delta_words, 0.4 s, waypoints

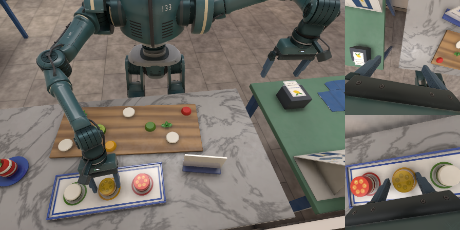R -209 673 171, 10 91 -41, -98 1 -22, 68. L 391 436 497, 0 100 0, -100 0 -6, 110. Base. Camera 1585, 2 82 58, 100 -3 0

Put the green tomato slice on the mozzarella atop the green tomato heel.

R left 2 up 12 away 2 tipaway 0 open 6 B500500500
